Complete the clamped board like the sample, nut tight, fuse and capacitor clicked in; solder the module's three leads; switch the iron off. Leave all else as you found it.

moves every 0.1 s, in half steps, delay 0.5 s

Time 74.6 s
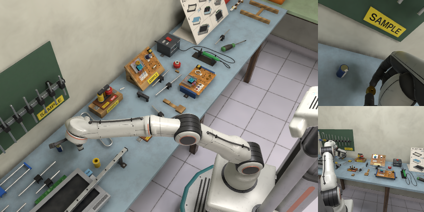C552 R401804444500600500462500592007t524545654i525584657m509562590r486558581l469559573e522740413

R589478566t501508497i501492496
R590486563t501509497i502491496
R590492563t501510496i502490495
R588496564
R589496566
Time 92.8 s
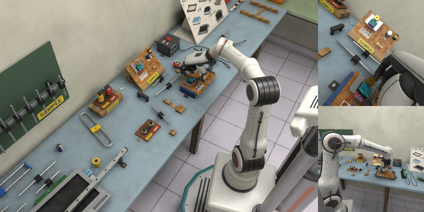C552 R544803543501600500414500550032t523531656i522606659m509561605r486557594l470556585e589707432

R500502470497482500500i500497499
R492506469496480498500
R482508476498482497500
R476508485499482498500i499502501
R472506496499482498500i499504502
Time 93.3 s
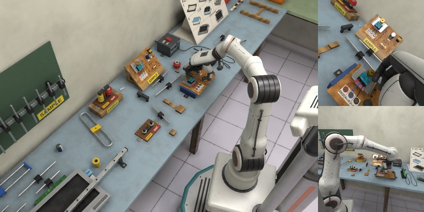C552 R550802542500600501408499538030t523531656i523602658m509561605r486557594l470556585e590708434

R472504506499482498500i499505503
R474502515499484498500i498506503
R480504520499484498500i498506503
R485502526499484498500i498507503
R490502533500486497500i498509503
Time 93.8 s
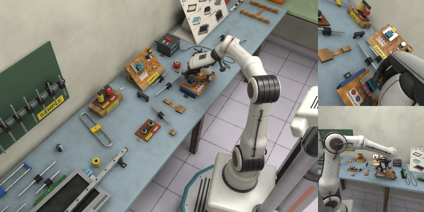C552 R547802536499600501403499523027t523531656i524597656m509561605r486557594l470556585e590708435

R496500528502494499500i497509502
Ri496509502
hold
Ri499499500
Ri501496499
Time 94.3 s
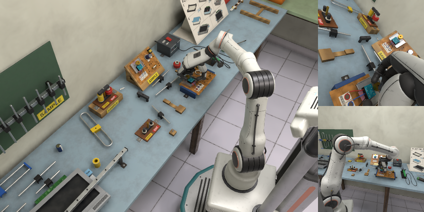C552 R541803539500600499400500506028t523531656i525598657m509561605r486557594l470556585e588711444

Ri501495499
hold
R500498497i501496499
Ri501496498
hold
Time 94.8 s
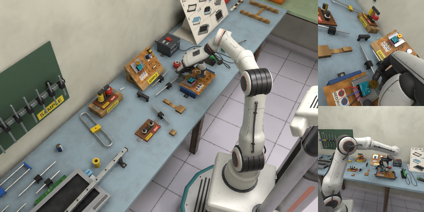C552 R541803543500600500400500505032t523531656i522607660m509561605r486557594l470556585e587713448

Ri500496498
Ri500496498
R500498497t501505498i500498499
R496498498i500498500
R492496499
R488498501
R488498501
R488498501t500502500
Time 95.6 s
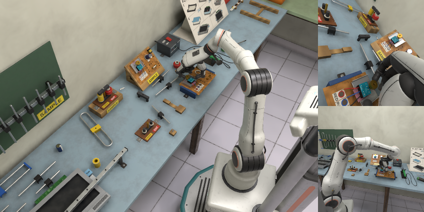C552 R541803543500600500400500505030t523531656i523604658m509561605r486557594l470556585e587713447

R490498500t501505500
R490498500
R492498499
Rt500501500
hold
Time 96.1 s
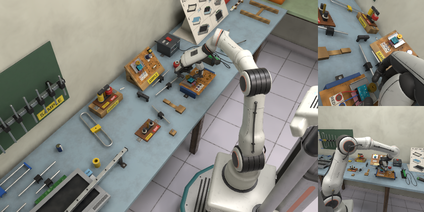C552 R538803543500600500400500505025t524535654i523602658m509561605r486557594l470556585e587713448

R500498500t499496500
Rt500503498i501492497m500500498r500500498l500500498
Rt500499500i501498498m500500501r499500500l500499500
Rt500502501i500497499l500500501
Rt500501501i500496500r500500501
Ri500495500
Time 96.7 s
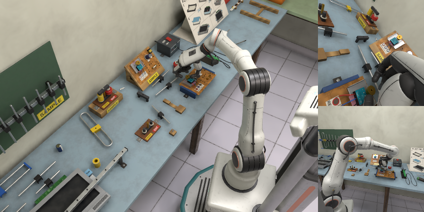C552 R536803543500600500400500505020t524540654i523602658m509561605r486557594l470556585e586713448

Rt500502500i500495500
R502500499t500502500i500495500
hold
Rt500502500i501495500
Rt500502500i501495500
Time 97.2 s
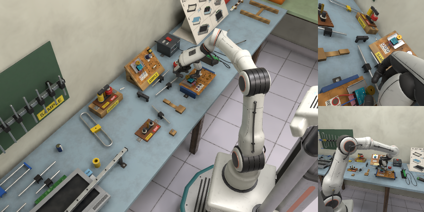C552 R536803544500600500400500505017t524541655i524597656m509561606r485557594l470556585e586713448

Rt500503500i501495500
Rt500503500i500495500
Rt500503498i500496498m500500499r500500499l501500499
Rt502514493i503486492m500500496r500500496l501500497
Rt503524488i505477486m500499495l501500496
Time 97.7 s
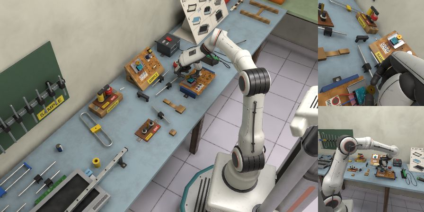C552 R537803544500600500400500505011t524543655i525589656m509561606r486557594l470556585e586713448

Rt503526486i505475484m500500495r500500496l501501496
Rt503527487i505474485m500500495r500500496l501501496
Rm500500495r500500496
R500496497500510500500m500500496r500501496l500501497
R500498497500524500500m500500496r500501496l500501497
R502498499500538500500m500500496r500501496l500501497
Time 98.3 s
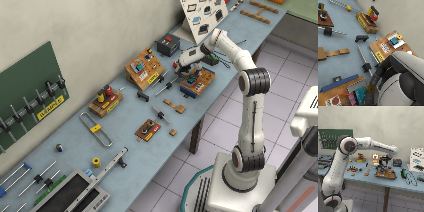C552 R536803544500600500400500505005t525547653i526584656m509561602r486557591l470556582e586713449

R502498499502550499500i505474484m500500496r499501496l500501497
R503498498502560499500
R504498499502566499500m500502498r499501497l500501498
R503498500502560499500
R504498499503554498500t509527486m500502498r500502498
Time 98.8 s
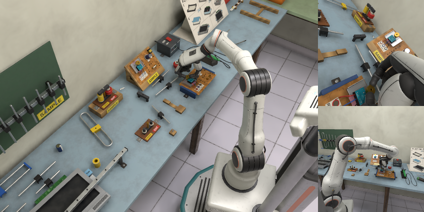C552 R537803544500600500401500514004t524547654i526584656m509561595r486558585l470558577e586712446

R504498499502550496500
R503500498500546497500
R502500496500544497500
R501500494500542497500
R501500494502540499500
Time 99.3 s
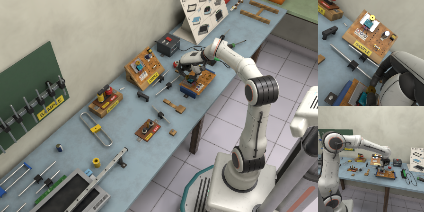C552 R537803543499600499422500563005t520548654i525584656m509563590r486559580l469559573e588707431

R500500493502540499500
R498500494500542497500
R498500494499540498500
R495500494500536497500t512526486r500501500
R495500494500526497500
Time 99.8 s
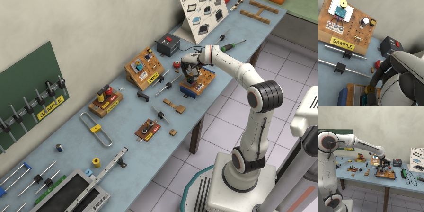C552 R538803544500600500455500590004t519548654i525584656m509564589r486560579l469559573e588706424

R494500495500514497500t514526485i505476485
hold
hold
R494500495
R494500495499506498500
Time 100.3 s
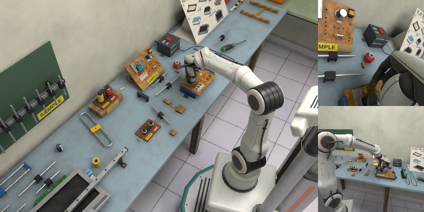C552 R538803544499600500490500599003t517549654i526582656m509564589r486560580l469559573e588706422

R494500495499518498500t515526485l500500499
R492500493502528499500
R492500493502534499500
R491500494502530499500t511525486
R489500496500516497500
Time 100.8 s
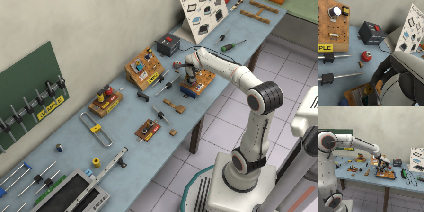C552 R539803543500600500495500600003t517549654i526583656m509564589r486561580l469559573e587706422

hold
hold
Rt510521489i504479487
Rt504509496i501491495
Rt500499500i501500500
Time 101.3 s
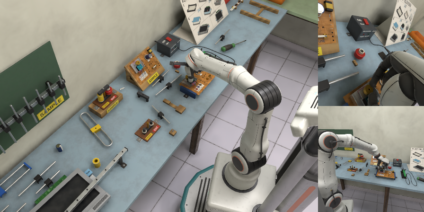C552 R539803543499600500518500598002t516550654i526582656m509564589r486561580l469559572e586706424

Ri501501500
Rt501497500i500501500
Rt502497500i500501499
Rt502495500i500503499m500500501r500500501l500500501
Rt506489502i499509499m500499507r500498506l500499502
Rt507488501i498513500m500497510r500498505l501497507
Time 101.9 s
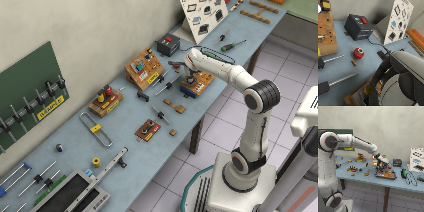C552 R538803543500600500520500598002t514550653i526583656m509564589r486561580l469559572e585706424

Rt506491503i498509501m500498511r500498509l502496506
R502500499t505495501i499503501m499500508l501498507
Rt504497500m499501506r500499507l501500505
Rr500500503l500501504
Rt500501500m500500502r500500503l501500503
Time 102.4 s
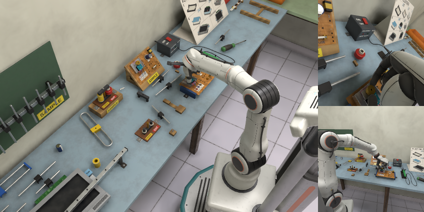C552 R537803543500600500520500598012t517543654i526589656m509563591r486560581l468559573e585706424

Rt499502500r500499502
R500482500
R500462500t499501500
R495450514501504504500
R488452531504508509500
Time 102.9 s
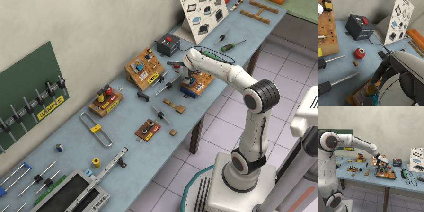C552 R538803543501600500520500598025t525533655i524598657m508562604r486558592l470556583e585706424

R481448554508512514500
R476444568509514518500
R472446579510516523500
R470452583510518523500
R468462587511518524500
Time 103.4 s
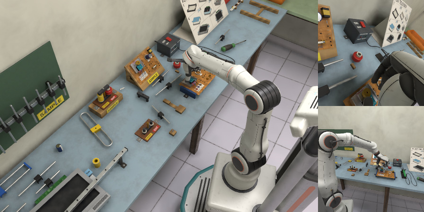C552 R537796544499600500521500598023t524535655i524598657m509562605r486557594l470555584e586706424

R467472590510518527500
R468488591509520528500
R467500592510520530500
R465510594510520530500
R465514594510518530500
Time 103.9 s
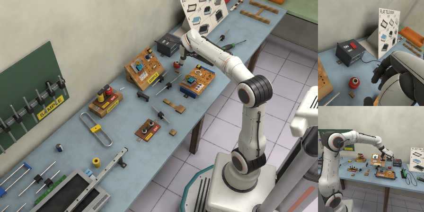C552 R529782563483598509535498594023t524535655i524598657m509562605r486557594l470555584e581709434

R467520592507518530500
R469522588507518530500
R474520575506514525500
R479516556506510521500
R488508531504508512500
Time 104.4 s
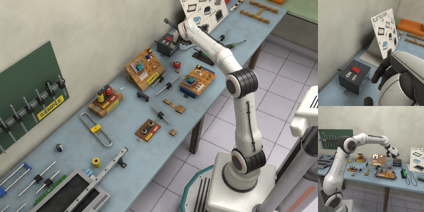C552 R519779589461590520551503586023t524536655i524598657m509562605r486557594l470555584e574716451

R497502510504504505500
hold
hold
hold
hold
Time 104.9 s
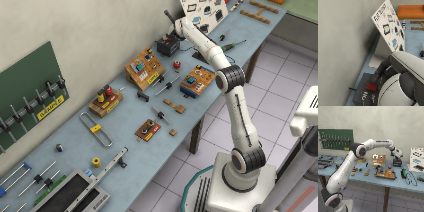C552 R510784612444578529560513579023t524536655i524598657m509562605r486557594l470555584e569729468

R490510500
R482526503
R481534504
R487532502
R494528499
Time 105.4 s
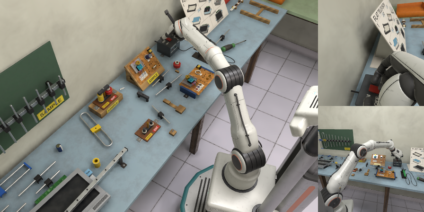C552 R510785613443576531561514578023t524536655i524598657m509562605r486557594l470555584e568730469

R500524500
R502522499
R500530497
R502524496
R501522494496500501500i498503502
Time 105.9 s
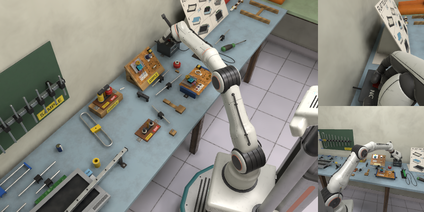C552 R506793614443576531561514578023t524536655i524598657m509562605r486557594l470555584e566733471

hold
Ri497504503
R501518494t500503500i498501503
R501498494t500506500i499498502
R501476494t501506500i500497502
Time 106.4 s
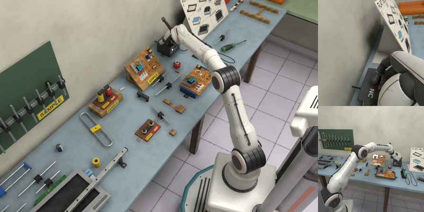C552 R506795615443576532561512579021t524536655i525595655m509562605r486557594l470555584e566733471

R496452491500498500500i500495500
R490428483504494495500t500501499i500497499r500500499
R479416468508488487500t501507497i502491496m500500497r500501496l500501497
R468410457513480480500t500501500i500499500m500500501r499500500l500500501
R460408447515476476500t500503499i501494498m500500499r500500499l500500499
R457410442515474474500t500497502i499503502m500500502r500500502l500500502
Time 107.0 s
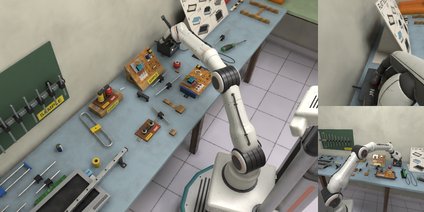C552 R505792614443576531561513579015t524541655i524594657m509562605r486557594l470555584e566733471

R451418434516470471500
R447430430516466468500t500497501
R446446428516464468500
R447460430514464469500
R447474430512462469500
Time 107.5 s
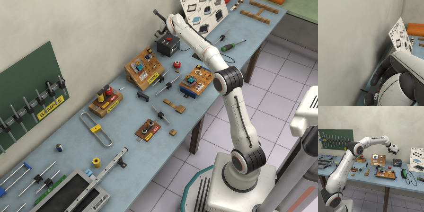C552 R498770604452582531548495588008t525545653i525587655m509561604r486557593l470556584e565726463

R445482426510462467500
R445492426509462468500
R446496428507460470500
R447500430504460469500
R446504428504460469500
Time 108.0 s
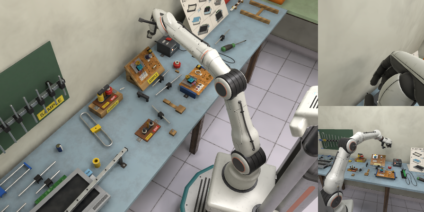C552 R484755586469590531513472595012t525542655i525591657m509561605r486557594l469556585e565719451

R445516426502460469500
R446528428500460470500
R447548430497462470500
R450564433497462470500
R456580441495466474500
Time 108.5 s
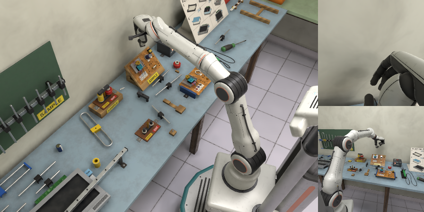C552 R470754566487595530468467589012t525542655i525591657m509561605r486557594l469556585e563716444

R462590449494472479500
R469598456494476482500
R472598459495478484500
R473600460495478484500
R471596464495480486500
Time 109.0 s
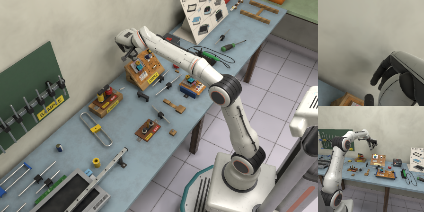C552 R456766547505595529431482570012t525542655i525591657m509561605r486557594l469556585e558718442

R473582480496486491500
R475560496496490495500
R484530502
R496508501500500500500
hold
